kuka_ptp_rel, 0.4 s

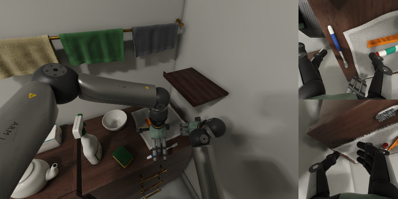R joints 1 0 1 124 65 -96 -150, 510 -292 52, 54 9 -84, 4 99 13, 45, tips 0 -32 145, 23 30 147, 0 30 146, -23 30 147. L joints 100 -5 -111 90 -66 7 2, 460 -100 74, 4 -3 -100, 100 -6 4, 111, tips 0 66 145, 23 -102 129, 0 -63 146, -23 -102 129. Torso joints 724. Base. Head -8 42. Camera 137 -13 658, 73 -10 -67, -14 -99 0

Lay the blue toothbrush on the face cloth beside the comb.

R: GRIP(44.3)
L: PTP_REL {A1 -0.85, A2 -0.10, A3 0.97, A4 0.59, A5 -1.13, A6 -0.70, A7 5.54}
L: GRIP(84.4)
L: SET_thumb({thumb_x 0.0, thumb_y -7.3, thumb_z -0.6})
L: SET_middle({middle_x 0.0, middle_y 14.0, middle_z 0.1})
